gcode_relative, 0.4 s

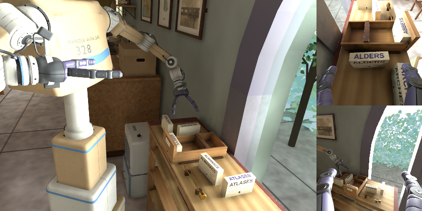R 290 -296 521, 62 78 -7, 78 -62 2, 126, tips 0 -74 146, 0 74 147. L 442 357 143, 39 -59 -71, -83 -55 0, 126, tips 0 74 146, 0 -74 147. Base. Camera 556 -798 667, -21 89 -40, 97 25 5

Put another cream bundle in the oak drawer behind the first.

T2 G91 G1 X10.0 Y-14.9 Z-16.5 A0.6 B-0.3 C0.5 S126.1
